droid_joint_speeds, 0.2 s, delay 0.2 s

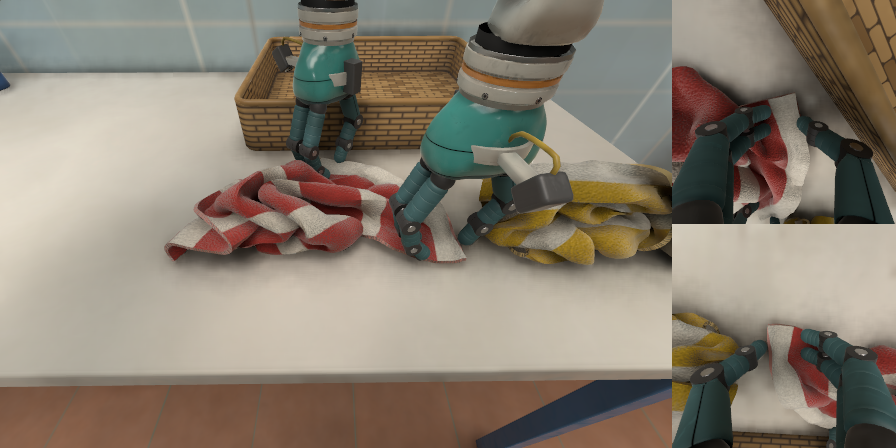R joints 76 48 -81 110 74 -78 -20, 392 -113 20, 1 -1 -100, -16 99 -1, 37, tips 0 -28 146, 12 26 146, -12 26 147. L joints 84 19 -76 56 -99 79 13, 538 10 20, 0 1 -100, 75 -66 0, 28, tips 0 23 145, 12 -22 146, -12 -22 146. Torso joints 482. Base. Head 0 45. Camera 189 0 240, 71 0 -71, 0 -100 0

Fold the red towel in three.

[0.00, 0.00, 0.00, 0.00, 0.00, 0.00, 0.00, 0.73, 0.000, 0.016, 0.000, 0.000, -0.015, 0.003, 0.000, -0.014, -0.002, 0.00, 0.00, 0.00, 0.01, 0.00, 0.00, 0.00, 0.80, 0.000, -0.009, -0.003, 0.000, 0.014, 0.001, 0.000, 0.011, 0.001, -0.001, 0.000, 0.000, 0.00, 0.00, 0.00]
